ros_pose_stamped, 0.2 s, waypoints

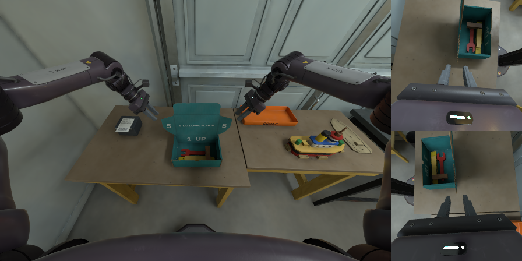R 613 -214 224, 0 50 -87, 100 0 0, 30. L 613 201 225, 0 -50 -87, -100 0 0, 30. Base. Head 0 49. Camera 136 0 662, 66 0 -76, 0 -100 0
right_pose: {position: {x: 0.6133, y: -0.2136, z: 0.2245}, orientation: {x: -0.683, y: -0.683, z: -0.183, w: 0.183}}
right_gripper: {position: 0.0299}
left_pose: {position: {x: 0.6127, y: 0.2006, z: 0.2250}, orientation: {x: 0.681, y: -0.684, z: 0.184, w: 0.183}}
left_gripper: {position: 0.0298}
base: {forward: 0.0000, left: 0.0000, turn_left: 0.000}
head: {pan: -0.001, tilt: 0.851}

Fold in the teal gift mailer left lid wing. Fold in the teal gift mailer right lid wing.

right_pose: {position: {x: 0.6087, y: -0.1991, z: 0.2033}, orientation: {x: -0.686, y: -0.680, z: -0.182, w: 0.185}}
left_pose: {position: {x: 0.6096, y: 0.1899, z: 0.2031}, orientation: {x: 0.664, y: -0.701, z: 0.175, w: 0.191}}
base: {forward: 0.0001, left: 0.0001, turn_left: 0.000}
head: {pan: 0.000, tilt: 0.849}
